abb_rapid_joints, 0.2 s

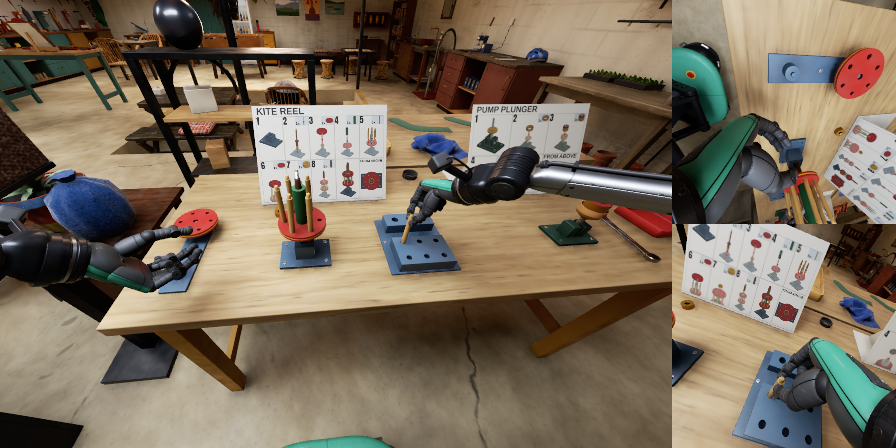R joints 124 70 -121 115 71 -42 64, 551 -226 901, 2 32 -95, 100 -7 0, 0, tips 15 35 124, 16 57 126, 6 44 65, -10 41 57, -22 41 52. L joints 35 101 -38 130 -72 30 -25, 478 238 932, 67 -73 -13, 9 -10 99, 32, tips 15 -24 124, 24 -70 126, 6 -71 125, -10 -40 66, -22 -39 59. Torso joints 195. Base. Head -5 32. Camera 170 -8 1247, 73 -7 -68, -9 -100 2
T_ROB_R: MoveAbsJ [123.8,70.4,-120.7,114.6,71.1,-42.5,63.8], vmax, fine, tool0;
T_ROB_R: g_MoveTo 0.2;
T_ROB_R: Set_thumb [14.8,35.0,124.2];
T_ROB_R: Set_index [16.4,56.8,125.8];
T_ROB_R: Set_middle [6.2,43.7,65.3];
T_ROB_R: Set_ring [-9.9,41.4,57.0];
T_ROB_R: Set_little [-21.7,40.8,52.2];
T_ROB_L: MoveAbsJ [35.3,101.4,-37.7,130.0,-71.9,30.5,-25.2], vmax, fine, tool0;
T_ROB_L: g_MoveTo 31.6;
T_ROB_L: Set_thumb [15.5,-23.7,123.8];
T_ROB_L: Set_index [24.0,-70.0,125.6];
T_ROB_L: Set_middle [6.2,-70.6,124.9];
T_ROB_L: Set_ring [-10.0,-40.4,65.7];
T_ROB_L: Set_little [-21.7,-38.8,59.3];
Set_torso [195.1];
Set_base [0.0,0.0,0.0];
Set_head [-5.0,32.1];

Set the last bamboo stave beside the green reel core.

T_ROB_R: MoveAbsJ [126.6,70.9,-117.9,114.7,76.1,-46.9,60.7], vmax, fine, tool0;
T_ROB_R: g_MoveTo 0.0;
T_ROB_R: Set_thumb [16.7,45.6,121.2];
T_ROB_R: Set_index [18.1,46.8,122.7];
T_ROB_R: Set_middle [6.1,43.7,63.0];
T_ROB_R: Set_ring [-9.9,41.5,56.4];
T_ROB_R: Set_little [-21.5,41.2,50.8];
T_ROB_L: Set_thumb [15.7,-24.1,123.8];
T_ROB_L: Set_index [23.9,-69.8,125.6];
T_ROB_L: Set_middle [6.2,-69.8,124.8];
T_ROB_L: Set_ring [-10.0,-39.7,65.2];
T_ROB_L: Set_little [-21.5,-38.8,59.1];
Set_head [-4.8,32.0];
